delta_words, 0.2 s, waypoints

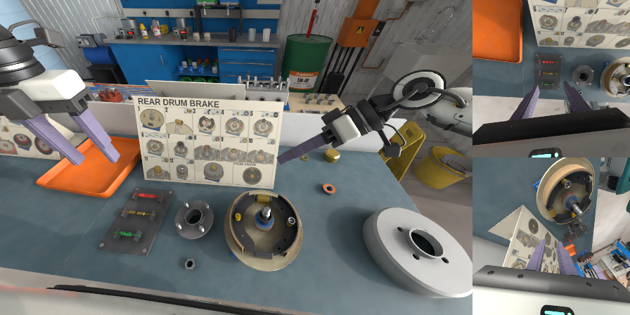R 133 313 293, -68 73 9, -56 -43 -71, 30. L -308 249 235, 0 100 0, 100 0 10, 64. Base. Head 6 47. Camera 537, 0 73 68, 100 0 0

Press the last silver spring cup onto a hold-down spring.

R right 12 up 3 away 23 tipaway 3 ccw 4 tipleft 8 L up 1 cw 1 B499500500 E503498
